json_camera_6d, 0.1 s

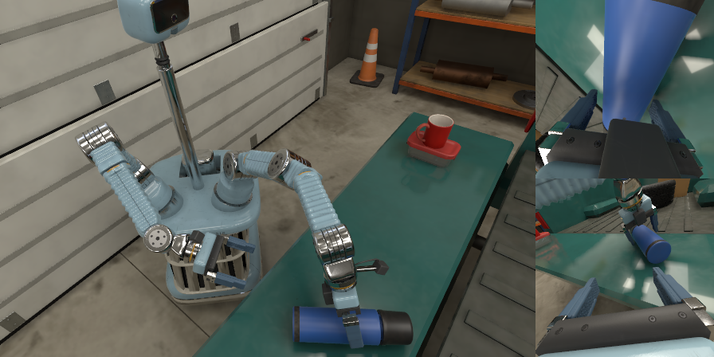R -56 220 833, 95 30 5, -18 68 -71, 94. L 194 330 753, 28 88 38, 8 -42 90, 94. Camera 815, -6 -73 -68
{"right": {"position": [-0.056, 0.220, 0.833], "rotation": [0.248, -0.668, -0.702, -0.184, 0.679, -0.711], "gripper": 0.094}, "left": {"position": [0.194, 0.330, 0.753], "rotation": [-0.958, 0.219, 0.186, 0.080, -0.419, 0.904], "gripper": 0.094}}

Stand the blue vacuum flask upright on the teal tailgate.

{"right": {"position": [-0.056, 0.220, 0.833], "rotation": [0.248, -0.668, -0.702, -0.183, 0.679, -0.711], "gripper": 0.094}, "left": {"position": [0.197, 0.339, 0.757], "rotation": [-0.956, 0.219, 0.193, 0.081, -0.437, 0.896], "gripper": 0.094}}
